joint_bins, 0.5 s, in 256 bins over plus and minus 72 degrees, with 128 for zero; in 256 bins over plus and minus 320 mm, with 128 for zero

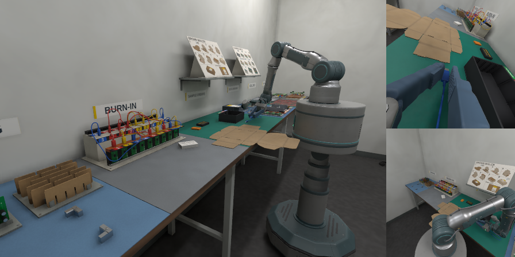R joints 33 62 106 62 70 4, 479 -45 856, 14 89 -42, 99 -10 11, 14. Torso joints 244. Base. Camera -53 1447 1177, 56 -79 -27, -82 -58 0

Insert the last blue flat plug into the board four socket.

117 84 134 91 121 141 0 128 128 128 128
